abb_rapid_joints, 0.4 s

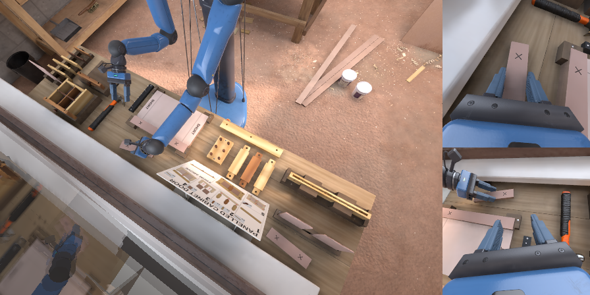R joints 5 -7 129 20 -76 158, 520 -183 926, 72 26 -65, 34 -94 -1, 60. L joints -7 38 44 50 -68 97, 678 -16 806, 19 -74 -65, -97 -25 0, 44. Torso joints 637. Base. Camera 711 602 1739, -26 -24 -93, -53 85 -7
T_ROB_R: MoveAbsJ [5.3,-7.3,128.8,19.8,-75.6,158.2], vmax, fine, tool0;
T_ROB_R: g_MoveTo 60.1;
T_ROB_L: MoveAbsJ [-6.9,37.6,43.7,49.8,-68.1,97.2], vmax, fine, tool0;
T_ROB_L: g_MoveTo 43.9;
Set_torso [636.5];
Set_base [0.0,0.0,0.0];

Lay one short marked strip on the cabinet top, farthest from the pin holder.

T_ROB_R: MoveAbsJ [5.2,-7.3,128.9,19.8,-75.6,158.2], vmax, fine, tool0;
T_ROB_L: MoveAbsJ [-3.8,27.5,69.3,45.3,-76.2,111.5], vmax, fine, tool0;
T_ROB_L: g_MoveTo 34.5;
Set_base [0.1,0.0,0.0];
